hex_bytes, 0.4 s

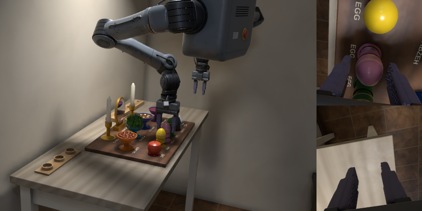R 272 520 1990, 0 100 0, 95 0 -31, 38. L 73 556 1470, 0 100 0, -95 0 32, 57. Base. Camera 634, 2 30 95, 100 -7 0

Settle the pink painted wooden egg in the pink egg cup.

800800800800800800980842866569800800800658800800800
